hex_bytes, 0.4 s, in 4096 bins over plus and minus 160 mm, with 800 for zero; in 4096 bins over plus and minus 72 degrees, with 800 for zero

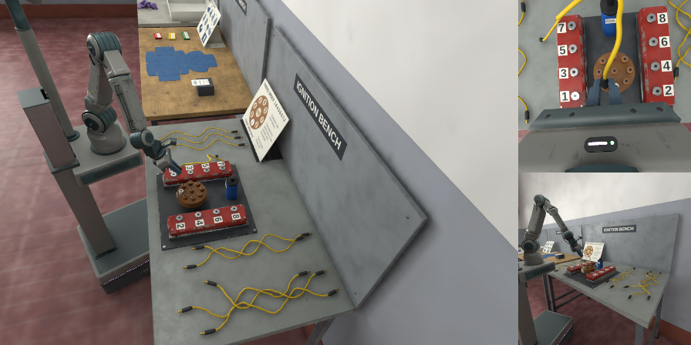R -269 999 984, 51 85 15, 28 0 -96, 13. Base. Camera 1210, 6 71 71, 100 -9 0

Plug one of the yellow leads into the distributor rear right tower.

962AB6A9D7F798A7FFFFF800800800
